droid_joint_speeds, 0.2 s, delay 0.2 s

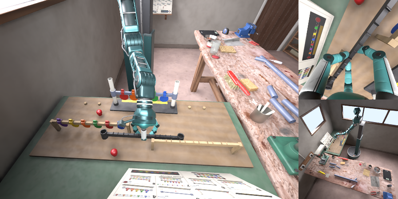R joints -28 31 57 -20 -42 -154, 603 241 85, 17 4 -98, -97 -18 -17, 29, tips 0 -6 151, 28 16 153, -26 15 152. Torso joints 760. Base. Camera 890 327 612, -69 -16 -71, -23 97 1

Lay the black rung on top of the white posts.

[0.00, -0.01, 0.01, 0.00, 0.00, 0.00, 0.80, 0.000, 0.000, 0.000, 0.000, 0.000, 0.000, 0.000, 0.000, 0.000, 0.087, 0.000, 0.000, 0.00]
